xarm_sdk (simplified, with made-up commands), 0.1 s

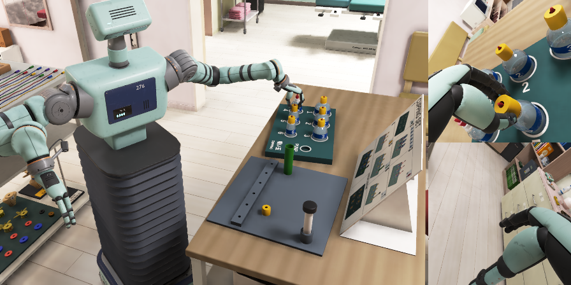R 428 -365 231, 0 0 -100, 100 0 0, 81, tips 13 -10 103, 18 89 104, 3 90 105. L 219 682 102, 3 3 -100, -46 -89 -4, 20, tips 12 -22 104, 21 -54 105, 5 -54 105. Base. Camera 1306 -507 925, -69 48 -53, 59 81 -3
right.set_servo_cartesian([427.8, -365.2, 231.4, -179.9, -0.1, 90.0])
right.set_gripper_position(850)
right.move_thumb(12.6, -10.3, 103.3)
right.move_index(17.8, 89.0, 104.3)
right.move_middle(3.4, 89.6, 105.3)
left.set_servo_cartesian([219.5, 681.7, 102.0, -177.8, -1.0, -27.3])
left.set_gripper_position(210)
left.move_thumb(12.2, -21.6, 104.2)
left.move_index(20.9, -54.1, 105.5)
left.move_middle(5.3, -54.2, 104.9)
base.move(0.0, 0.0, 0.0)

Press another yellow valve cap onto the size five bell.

right.set_servo_cartesian([428.0, -365.1, 231.5, -179.8, -0.1, 90.0])
left.set_servo_cartesian([218.7, 681.8, 97.5, -177.8, -1.0, -27.3])
left.set_gripper_position(44)
left.move_thumb(15.4, -49.2, 93.2)
left.move_index(18.0, -38.5, 99.5)
left.move_middle(5.0, -42.6, 99.9)
